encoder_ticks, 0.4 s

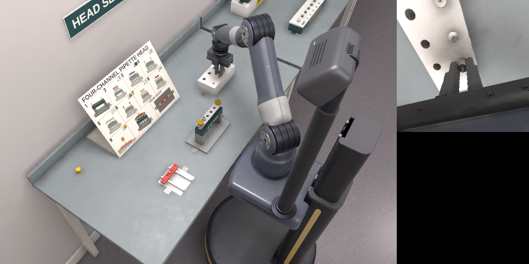R joints 35 49 73 0 58 -125, 488 -304 91, 0 0 -100, -100 1 0, 14. Torso joints 549. Base. Camera -111 793 1262, 33 -51 -79, -84 -55 1
2450,2602,2880,2046,2707,630,14,549,0,0,2048

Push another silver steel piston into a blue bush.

2431,2500,2908,2046,2783,649,0,549,0,0,2048
